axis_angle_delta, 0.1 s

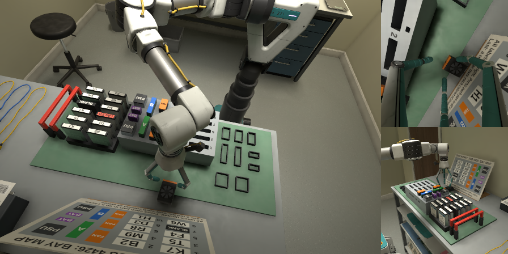R 646 -290 893, 0 1 -100, 100 -7 0, 71, tips 0 -42 199, 37 21 199, -36 21 199. Base. Camera 870 -250 1538, -56 -1 -83, -16 98 10

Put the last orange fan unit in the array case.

position: 0.0 0.2 -0.8; thumb: 0.0 0.0 0.0; index: -0.1 0.0 0.0; middle: 0.0 0.0 0.0
base: 0.0 0.0 0.0
